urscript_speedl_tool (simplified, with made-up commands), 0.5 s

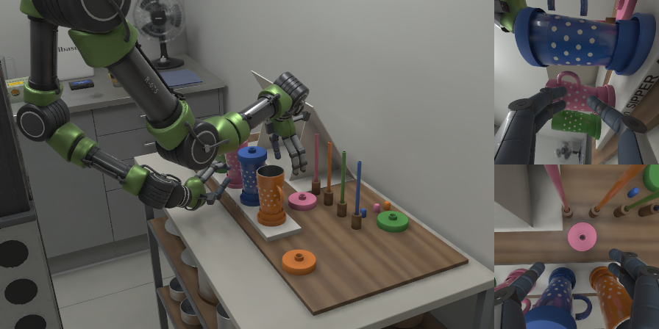R 87 651 1379, 15 99 4, 46 -3 -89, 95, tips 0 -57 145, 12 55 147, -12 55 147. L -92 702 1414, 72 -14 68, 10 99 10, 29, tips 0 24 146, 12 -23 147, -12 -23 147. Base. Camera 1698, -2 43 90, 100 4 0

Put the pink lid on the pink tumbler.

right: speedl(in_tool([0.024, 0.024, 0.118, 0.07, 0.05, -0.12]), a=5)
right: rq_move(63)
right: set_thumb([0.000, 0.000, 0.000])
right: set_index([0.000, 0.000, 0.000])
right: set_middle([0.000, 0.000, 0.000])
left: speedl(in_tool([0.000, 0.000, -0.001, 0.00, 0.00, 0.00]), a=5)
left: rq_move(195)
left: set_thumb([0.000, 0.000, 0.000])
left: set_index([0.000, 0.000, 0.000])
left: set_middle([0.000, 0.000, 0.000])
set_base([0.000, 0.000, 0.000])
